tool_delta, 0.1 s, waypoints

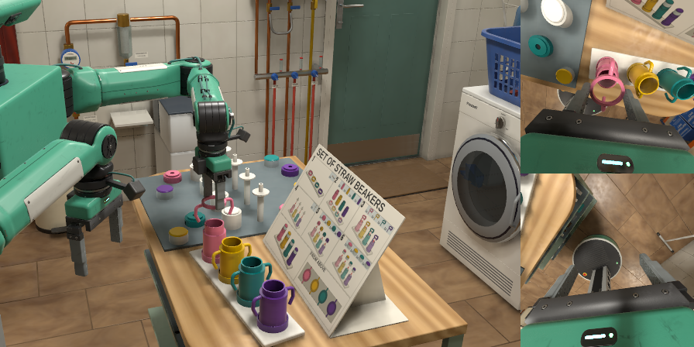R -277 604 988, 0 100 0, -30 0 -95, 110. L -101 695 1387, 1 100 0, 47 -1 -88, 59. Base. Camera 873, 1 41 91, 100 -2 0

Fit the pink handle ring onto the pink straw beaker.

R500500500500500499500 L500500520500500500490 B500500500
